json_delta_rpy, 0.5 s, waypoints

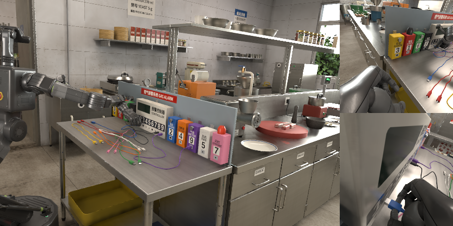R 482 -616 34, 32 -18 -93, -38 -92 5, 4, tips 20 33 107, 18 58 109, 7 45 62, -10 43 55, -22 42 50. L 574 -17 135, -47 -47 -74, -71 70 0, 13, tips 15 -27 124, 15 -66 125, 6 -44 74, -10 -41 66, -21 -39 59. Base. Camera -1091 -1431 526, 92 34 -21, 36 -93 6

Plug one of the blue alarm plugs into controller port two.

{"right": {"position": {"x": 10.2, "y": -3.7, "z": 0.4}, "rotation": {"roll": -1.9, "pitch": 0.7, "yaw": -2.9}, "grip": 0.00, "thumb": {"thumb_x": 4.0, "thumb_y": 28.9, "thumb_z": -20.0}, "index": {"index_x": 6.5, "index_y": -26.1, "index_z": -21.0}, "middle": {"middle_x": 0.0, "middle_y": -0.3, "middle_z": -0.1}, "ring": {"ring_x": -0.1, "ring_y": 0.1, "ring_z": -0.2}, "little": {"little_x": -0.4, "little_y": -0.1, "little_z": 0.4}}, "left": {"position": {"x": 0.8, "y": -0.2, "z": -0.6}, "thumb": {"thumb_x": 0.2, "thumb_y": 0.3, "thumb_z": -0.6}, "index": {"index_x": -0.1, "index_y": -0.5, "index_z": -0.3}, "middle": {"middle_x": -0.1, "middle_y": 0.0, "middle_z": 0.1}, "ring": {"ring_x": 0.0, "ring_y": 0.0, "ring_z": 0.1}, "little": {"little_x": 0.0, "little_y": 0.0, "little_z": 0.3}}, "base": {"forward": 0.1, "left": -0.2, "turn_left": 0.0}}
